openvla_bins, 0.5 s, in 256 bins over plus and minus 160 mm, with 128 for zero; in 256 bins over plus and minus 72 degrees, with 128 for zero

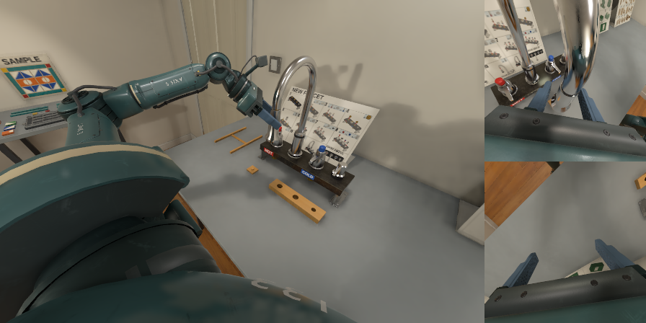R 494 137 54, 0 76 65, -31 -62 72, 110. L 99 -123 494, 78 53 34, -10 64 -77, 52. Base. Head 47 40. Camera 534, 0 -77 -64

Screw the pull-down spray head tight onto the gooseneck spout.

128 128 128 128 128 128 255 126 129 126 127 189 179 121 128 128 128 128 128
